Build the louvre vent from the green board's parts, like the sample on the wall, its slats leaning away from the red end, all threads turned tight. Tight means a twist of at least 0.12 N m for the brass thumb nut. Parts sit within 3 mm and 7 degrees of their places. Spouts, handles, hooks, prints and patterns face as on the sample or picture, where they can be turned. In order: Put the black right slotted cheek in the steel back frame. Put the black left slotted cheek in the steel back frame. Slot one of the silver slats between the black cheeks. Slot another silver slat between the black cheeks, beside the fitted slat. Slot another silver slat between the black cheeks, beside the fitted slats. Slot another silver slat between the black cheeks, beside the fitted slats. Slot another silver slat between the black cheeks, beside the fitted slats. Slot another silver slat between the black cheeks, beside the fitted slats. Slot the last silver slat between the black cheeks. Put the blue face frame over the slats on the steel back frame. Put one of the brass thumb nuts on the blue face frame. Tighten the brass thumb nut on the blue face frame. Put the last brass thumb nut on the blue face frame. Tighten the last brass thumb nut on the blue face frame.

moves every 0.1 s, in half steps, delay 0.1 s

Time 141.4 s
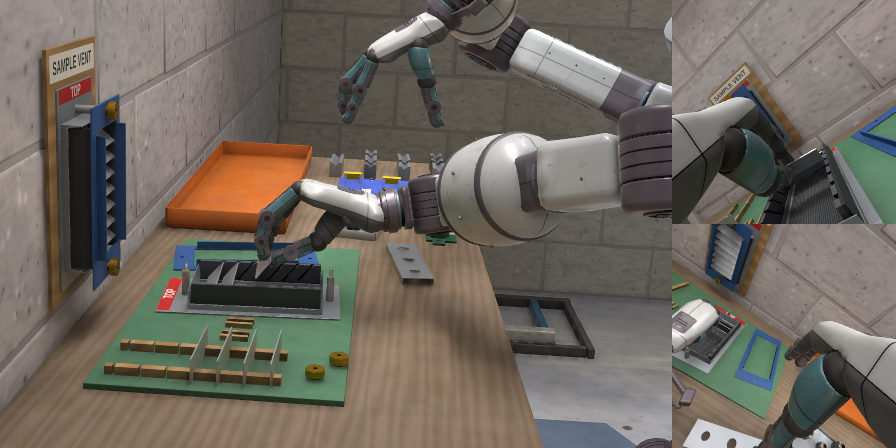C516 R527564650499600500400499502119t521486652i530630654m506630655e582540757 L482608595431571489571570501000t521452652i530434654m506433655e593551504

L493508505499496504500
L492508503
L493508502
L495508503i499506498m501504498
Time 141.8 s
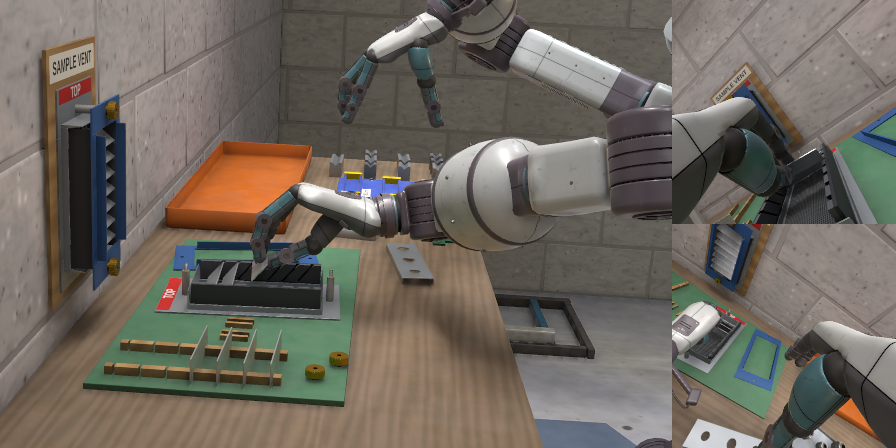C516 R527564650499600500400499502119t521486652i530630654m506630655e582540757 L480609595430570488570571502000t521452652i530434654m506433655e590552506

L496508502
L493508499503502500500
L493508496506504500500
L495508493508506499500
